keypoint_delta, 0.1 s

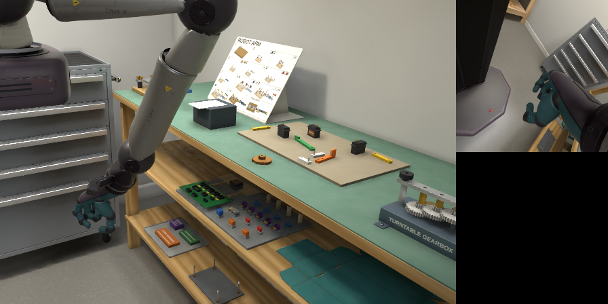R -286 532 849, 0 100 0, -90 0 43, 15, tips 17 26 107, 17 68 107, 6 44 74, -10 40 66, -21 39 60. Base. Camera 1301, 1 36 93, 100 -4 0

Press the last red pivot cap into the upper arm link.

R484504490503501499495501502t500500500i500501500m500500500r500500500l500500500 B500500500
